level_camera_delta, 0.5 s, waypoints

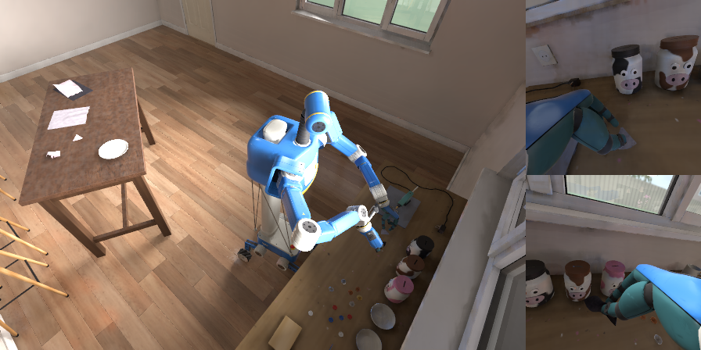R 552 1212 602, 47 87 12, 24 0 -97, 0, tips 17 38 126, 17 53 126, 6 44 68. L 696 1357 778, -15 87 -47, -96 -2 28, 8, tips 15 -30 124, 15 -63 126, 6 -44 74. Base. Camera 1362, 0 76 65, 100 0 0

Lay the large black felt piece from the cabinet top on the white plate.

R500500501t499507498i501492498m500500499 L497524492500500500501t500500500i500499500m500500500 B500500500
